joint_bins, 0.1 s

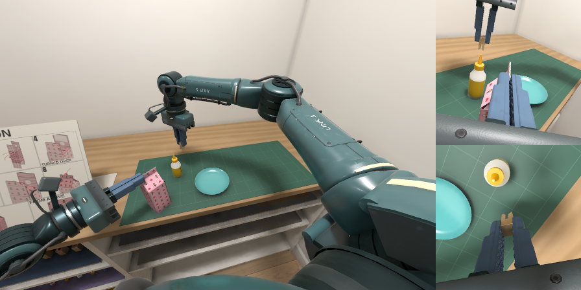R joints 101 22 -97 66 -80 91 -74, 570 -130 937, 0 0 -100, 88 48 0, 12. L joints 57 57 -77 124 -108 1 -4, 433 26 951, 41 -91 -7, -91 -41 0, 2. Torso joints 307. Base. Camera 106 -41 1251, 72 -38 -59, -47 -89 0

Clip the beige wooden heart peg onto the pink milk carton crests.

133 125 126 125 132 130 165 0 127 128 129 128 128 129 128 11 128 128 128 128
